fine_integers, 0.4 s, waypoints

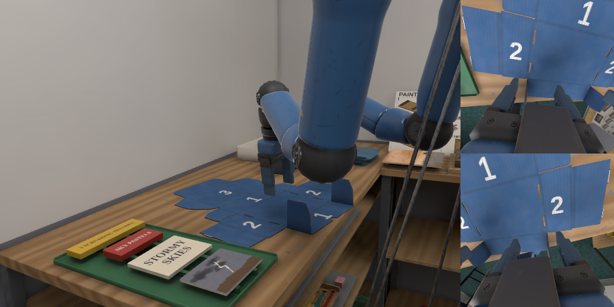R 456 -248 106, -1 10 -99, 11 -99 -10, 75. L 429 -40 106, 2 -11 -99, 11 -99 12, 75. Base. Camera -187 681 394, 72 -66 -21, -68 -74 -3
45578,-24783,10592,-30316,-1710,18,7472,42947,-3974,10582,30216,1693,151,7479,0,0,0

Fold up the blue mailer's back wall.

56453,-27152,9460,-30849,-1746,113,8979,52864,867,9522,30797,1710,108,8986,21,12,2
